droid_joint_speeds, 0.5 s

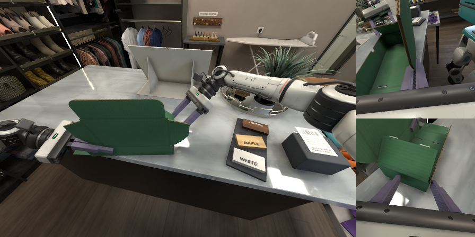R joints 87 21 -98 60 -39 73 -78, 508 13 53, -31 67 -67, 94 32 -11, 83. L joints 11 77 -24 101 -37 68 -95, 384 240 56, 5 -91 -41, -100 -3 -7, 3. Torso joints 383. Base. Head 0 45. Camera 151 0 435, 71 0 -70, 0 -100 0

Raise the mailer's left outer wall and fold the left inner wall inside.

[-0.07, -0.12, 0.03, -0.32, 0.21, 0.28, 0.27, 0.29, 0.00, 0.00, 0.00, 0.00, 0.00, 0.00, 0.00, 1.00, 0.000, 0.000, 0.000, 0.000, 0.00, 0.00]
